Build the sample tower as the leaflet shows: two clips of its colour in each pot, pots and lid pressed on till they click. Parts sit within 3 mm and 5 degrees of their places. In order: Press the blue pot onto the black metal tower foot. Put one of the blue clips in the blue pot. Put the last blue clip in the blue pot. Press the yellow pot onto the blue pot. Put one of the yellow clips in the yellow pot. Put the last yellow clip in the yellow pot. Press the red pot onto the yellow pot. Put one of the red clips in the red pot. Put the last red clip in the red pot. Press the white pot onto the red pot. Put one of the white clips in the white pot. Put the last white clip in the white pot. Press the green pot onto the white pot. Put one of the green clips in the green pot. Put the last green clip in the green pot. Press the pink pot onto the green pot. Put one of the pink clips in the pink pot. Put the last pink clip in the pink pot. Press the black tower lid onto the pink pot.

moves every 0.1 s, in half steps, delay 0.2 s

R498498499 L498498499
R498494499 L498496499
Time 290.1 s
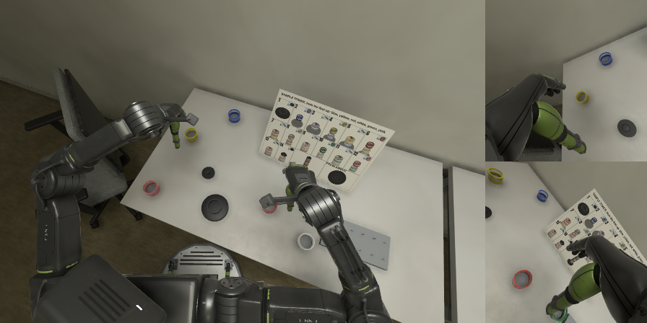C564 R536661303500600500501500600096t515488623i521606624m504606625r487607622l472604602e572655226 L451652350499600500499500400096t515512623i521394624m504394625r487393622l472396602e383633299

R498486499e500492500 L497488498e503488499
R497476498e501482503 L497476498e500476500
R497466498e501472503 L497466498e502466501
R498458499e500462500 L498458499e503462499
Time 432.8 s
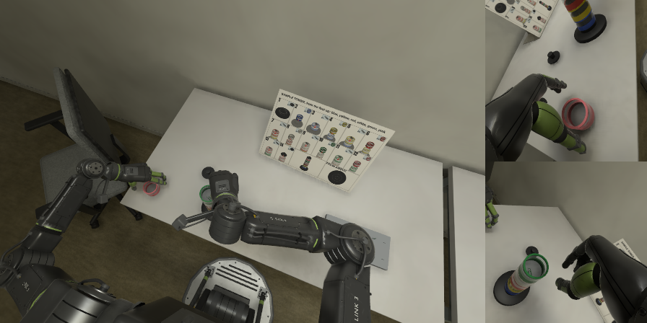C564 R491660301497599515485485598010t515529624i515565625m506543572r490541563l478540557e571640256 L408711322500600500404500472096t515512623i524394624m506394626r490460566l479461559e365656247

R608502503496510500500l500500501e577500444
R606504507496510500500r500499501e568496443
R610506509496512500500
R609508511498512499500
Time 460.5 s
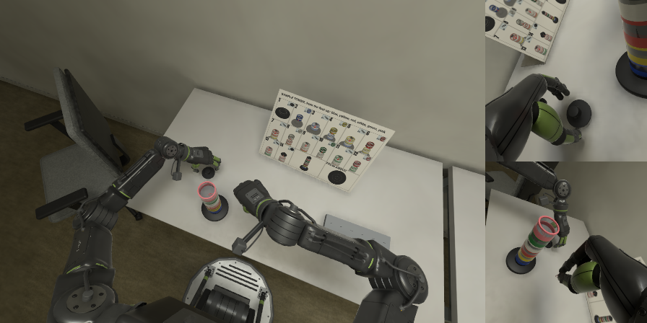C564 R500661294493599510442487580000t515540624i517551625m506545563r490543556l478542551e586642245 L465713341500600500402500478065t515493624i524413625m506414625r490460566l479461559e394665279

R414458536504472505500
R429464531504478505500
R449474522502484504500
R475484510
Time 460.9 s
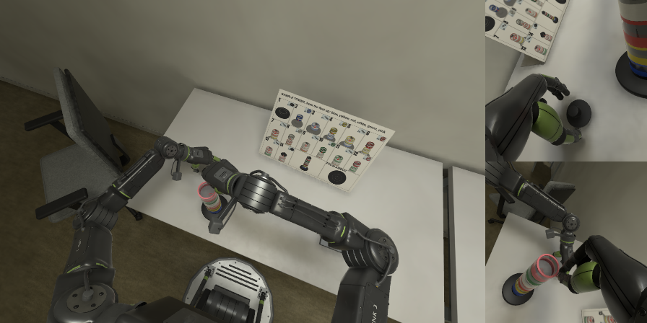C564 R480652303488599510425484565000t515540624i517551625m506545563r490543556l478542551e571635258 L464713341500600500402500478065t515493624i524413625m506414625r490460566l479461559e394665279

R497494501502498501500
Rt503511496
R502498497
R500504496 Lt500494500i500506500m500506500
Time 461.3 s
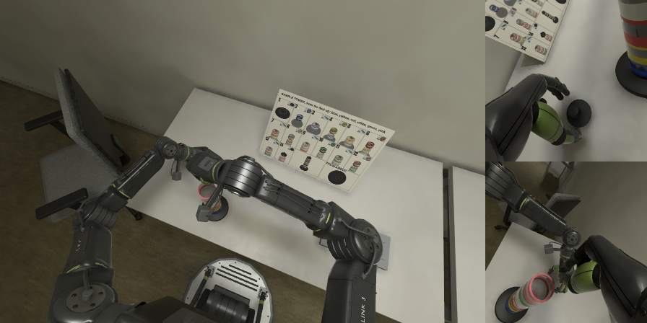C564 R472649307486599510421483559000t515540624i517551625m506545563r490543556l478542551e564633261 L464713341500600500402500478065t515493624i524413625m506414625r490460566l479461559e394665279

R505530491 L501506494t500488500i500512500m500512500
R511558486 L504514490t500488500i500512500m500512500
R510566487 L505512491t500489500i500512500m500512500
R505560491t502508497i501492497 L502506497t500490500i500512500m500512500
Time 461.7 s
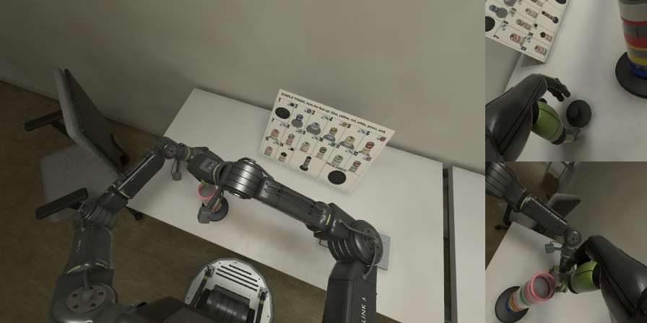C564 R473652306486599510421483559000t515540624i517551625m506545563r490543556l478542551e565635260 L465714341500600500402500478053t515488625i524420625m506420625r490460566l479461559e394665279

R501534494t500503499i500497499 L499504497t500490500i500512500m500512500
R502508497t500499500i500501500 Lt500490500i500506500m500505500
R501494498t500497500i500503500 L499500497t500496500i500505500m500505500
R501490498t501495500i500505500 L501494498t500500499i500501500m500501500
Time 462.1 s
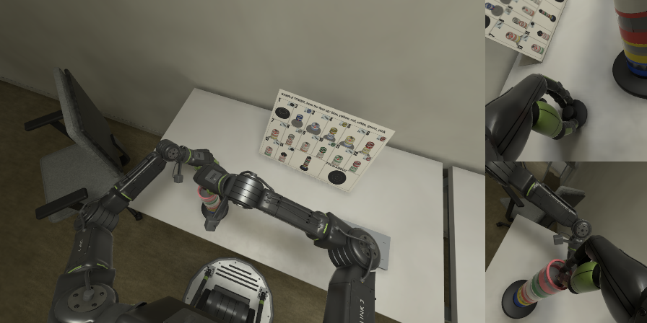C564 R474664304486598510421483559000t515539624i517551626m506545563r490543556l478542551e567643257 L465716340500600500402500479021t515473625i524437626m506437625r490460566l479461559e395666278

R502476497t500494500i499509500m500500502r500500503l500498504 L502466497500506500500t501486495i499508497m500508496r500500499l500500499
R507458497500502500500t500493500i499509500m500499507r500499504l500499503 L506430494500510500500t503470488i497515494m499514493r500500497l500500497
R532446494498504496500t500484500i499517500m500499505r500498507l501498506 L514404490500514500500t505462482i497519492m499518491
R562446491496506495500t500474500i499526500r500499504l500500503 L522396483500516500500m499518491r500500497l501500497e501464529
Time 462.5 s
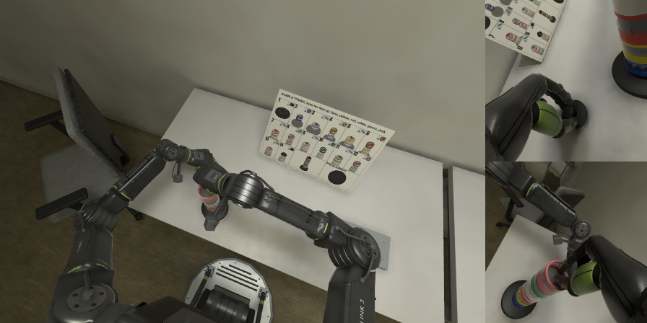C564 R474661305486598511421483559003t515533624i516558625m506544565r490542558l478541553e567640258 L465712340500600500402500481016t515470624i524440625m506439625r490460565l479461559e394664279

R588464491496506495500t500480500m500499504r500501503l500500503 L534394476500516500500t504463482i496520492m499519491r500500497
R602488487496506495500m500500505r500500502l500500502e568488462 L541398471500516500500i495519492l501499498
R608504489496506495500r500500502e572496452 L546400467500518500500t504467484i496518492m500518491r500500497l500500498
R608510489496508495500 L544402463500518500500t503469487i498518493m502515493l500500498
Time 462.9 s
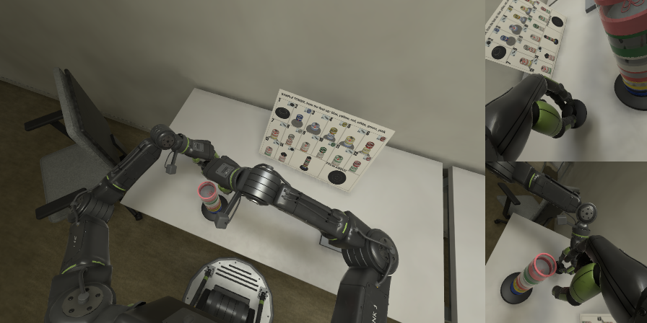C564 R486652303489599509423486562036t515511624i515582626m506543570r490541563l478540557e575636255 L469692337500600500400500491013t515468623i524440625m505439625r490460562l479461556e394658284

R606516488494508494500m500500501r500499501l501500501 L536404457500516500500t502472489i498516494m502513494r500499497l500500498
R603518489494506494500r500499501 L529406450498516499500t502474490i497514495m500513494l500499498
R603522489494506494500 L515410441497516501500t501477492i497512496m500511495
R603524489494506494500r500500501l500499501 L503414431499516502500t501480493i498510496m500510496r499499499l500499499
